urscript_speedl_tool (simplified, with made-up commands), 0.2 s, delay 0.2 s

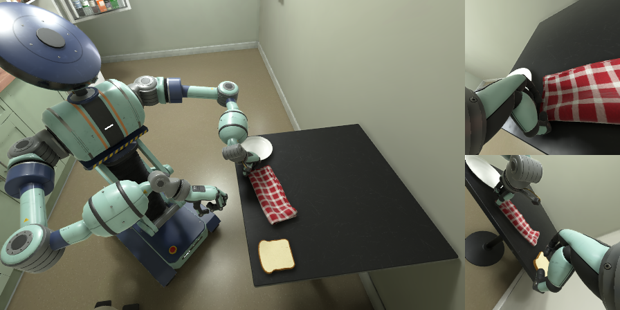R -93 675 351, 24 93 -29, 93 -14 34, 18, tips 17 24 107, 17 70 108, 6 44 75, -10 40 66. L 45 821 622, -4 100 -5, -70 -6 -71, 12, tips 17 -28 106, 18 -66 108, 6 -43 74, -10 -40 66. Camera 826, -4 75 66, 100 5 0

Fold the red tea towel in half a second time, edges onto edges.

right: speedl(in_tool([0.000, 0.000, 0.000, 0.00, 0.00, 0.00]), a=5)
right: rq_move(207)
right: set_thumb([0.000, 0.000, 0.000])
right: set_index([0.000, 0.000, 0.000])
right: set_middle([0.000, 0.000, 0.000])
right: set_ring([0.000, 0.000, 0.000])
left: speedl(in_tool([-0.002, -0.002, 0.019, 0.09, -0.01, 0.02]), a=5)
left: rq_move(222)
left: set_thumb([0.000, 0.005, 0.000])
left: set_index([0.000, 0.000, 0.000])
left: set_middle([0.000, 0.000, 0.000])
left: set_ring([0.000, 0.000, 0.000])
